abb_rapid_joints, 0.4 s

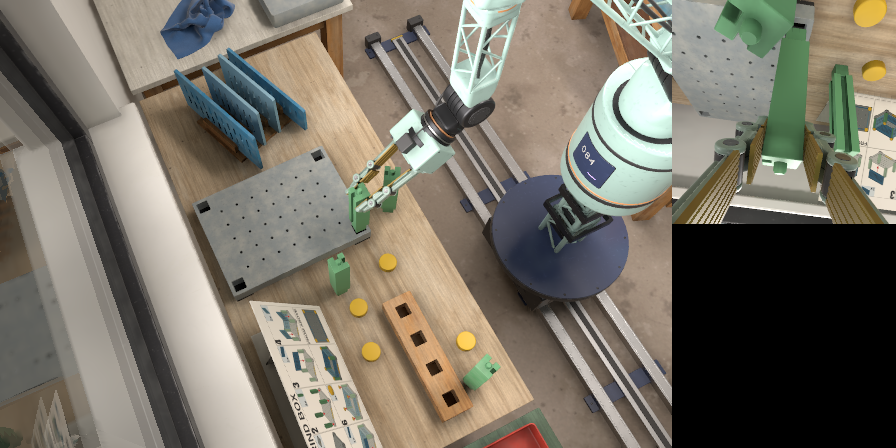R joints 16 41 141 -16 -51 -1, 757 -129 236, 76 1 -66, -2 100 0, 39. Torso joints 222. Camera 1060 443 1545, -15 -37 -92, -90 43 -3
MoveAbsJ [15.8,41.2,140.9,-16.2,-51.1,-1.1], vmax, fine, tool0;
g_MoveTo 39.2;
Set_torso [221.8];

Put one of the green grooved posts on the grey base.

MoveAbsJ [15.9,41.6,140.9,-16.2,-51.5,-1.2], vmax, fine, tool0;
g_MoveTo 1.1;
